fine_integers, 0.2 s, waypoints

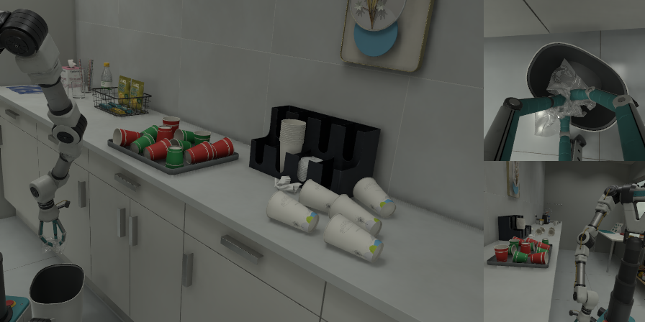R 430 -87 473, 25 -4 -97, -94 -25 -23, 3, tips 0 1 199, 10 5 199, -10 7 199. Base. Camera -1335 -864 1486, 95 1 -31, 3 -100 8
43016,-8725,47301,-23647,18446,-3410,312,0,65,19908,1026,533,19919,-962,659,19890,0,0,0

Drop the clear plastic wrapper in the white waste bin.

43063,-8768,46549,-23619,18439,-3458,397,0,-1335,19908,1326,732,19819,-1362,759,19790,-1,-3,-2
